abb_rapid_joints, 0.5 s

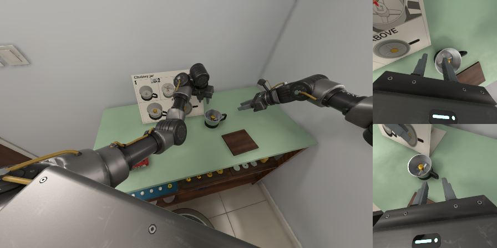R joints 91 24 -104 61 -36 29 -110, 720 -106 165, 21 67 -71, 95 -30 0, 35. L joints 55 -14 15 65 -60 -105 -128, 713 105 156, 35 -13 -93, -10 -99 10, 37. Torso joints 788. Base. Head 18 49. Camera 125 24 621, 62 20 -75, 31 -95 0
T_ROB_R: MoveAbsJ [91.3,23.5,-104.4,61.4,-36.4,28.9,-110.1], vmax, fine, tool0;
T_ROB_R: g_MoveTo 34.7;
T_ROB_L: MoveAbsJ [55.5,-14.5,14.8,64.8,-59.9,-105.0,-128.4], vmax, fine, tool0;
T_ROB_L: g_MoveTo 36.7;
Set_torso [787.9];
Set_base [0.0,0.0,0.0];
Set_head [18.0,48.9];

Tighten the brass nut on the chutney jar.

Stop;
